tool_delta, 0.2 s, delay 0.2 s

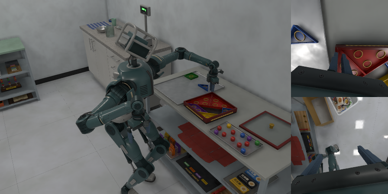R -73 901 1088, 0 100 0, -75 -1 -66, 110. L 479 1044 1795, 1 100 0, 25 -1 -97, 12. Base. Camera 1118, -2 52 85, 100 5 0

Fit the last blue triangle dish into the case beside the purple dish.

R500500500 L507399505501499452500 B500500500
